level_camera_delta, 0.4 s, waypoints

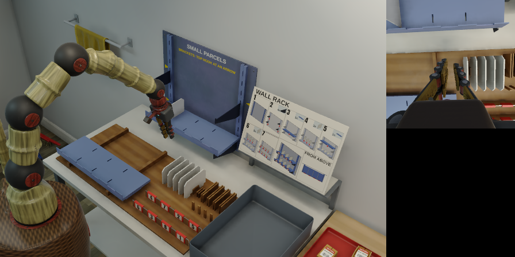R -97 1214 1574, 17 96 20, 75 1 -67, 14. Camera 1425, 0 60 80, 100 -1 0

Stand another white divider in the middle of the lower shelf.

R572524372499500500500
